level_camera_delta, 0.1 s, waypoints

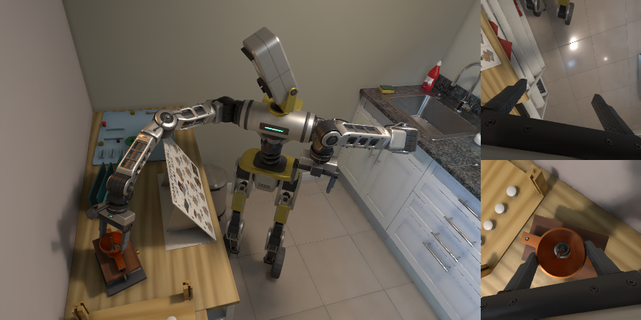R -345 887 578, -17 93 -33, -89 0 45, 78. L 291 703 706, 0 100 0, 96 0 -27, 110. Base. Camera 1047, 5 66 75, 100 -8 0

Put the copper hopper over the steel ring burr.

R500502500500500500490 L500500500 B500500500
